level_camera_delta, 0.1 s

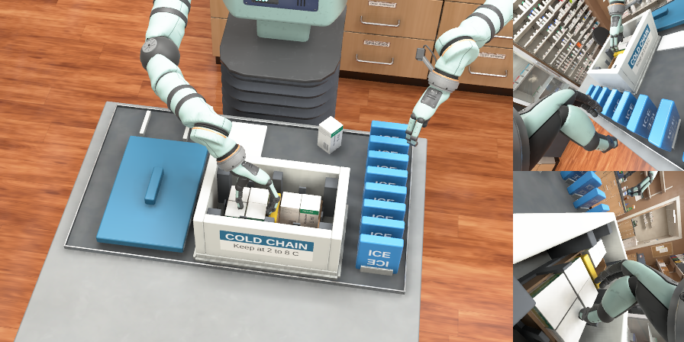R -2 1464 1139, -4 92 -38, 99 -2 -14, 49, tips 13 8 104, 18 68 105, 3 69 106. L 356 1378 1279, 0 100 1, 55 0 83, 48, tips 13 -9 105, 18 -69 106, 4 -70 106. Base. Camera 1579, 0 76 65, 100 0 0

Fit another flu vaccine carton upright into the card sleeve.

R500499500500500500502t501501500i501504500m500500500 L498500500500500500503t500502500i500498500m500498500 B500500500
